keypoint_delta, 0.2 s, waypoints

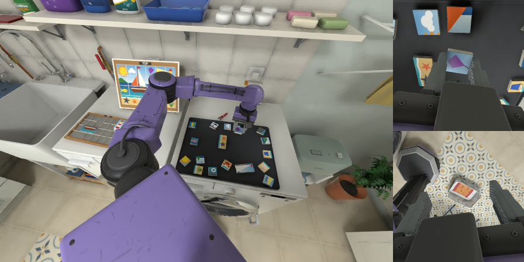R 519 144 -373, 0 100 0, 64 0 -77, 94. L 216 545 433, 0 100 0, 94 0 -33, 37. Base. Head 50 52. Camera 608, 0 79 61, 100 0 0

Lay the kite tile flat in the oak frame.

R500500500 L454476506465500511535500490 B500500500 E499500
